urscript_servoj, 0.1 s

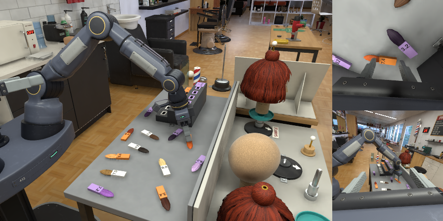R joints 40 -13 26 126 76 79 47, 343 -88 358, 29 95 -7, 93 -27 24, 110. L joints 4 46 -8 75 -22 43 27, 620 305 27, 24 5 -97, -39 92 -5, 58. Torso joints 467. Base. Camera 836 -460 559, -32 82 -48, 93 36 -2
servoj([0.6921, -0.2223, 0.4597, 2.2033, 1.3228, 1.3731, 0.8275]) # right
rq_move(0) # right
servoj([0.0621, 0.7996, -0.1312, 1.3164, -0.3755, 0.7513, 0.4626]) # left
rq_move(121) # left
set_torso([0.467])
set_base([0.000, 0.000, 0.0000])

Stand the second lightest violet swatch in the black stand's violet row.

servoj([0.0538, 0.7723, -0.1279, 1.3080, -0.3705, 0.7886, 0.4560]) # left
rq_move(120) # left
set_base([0.000, 0.000, 0.0001])
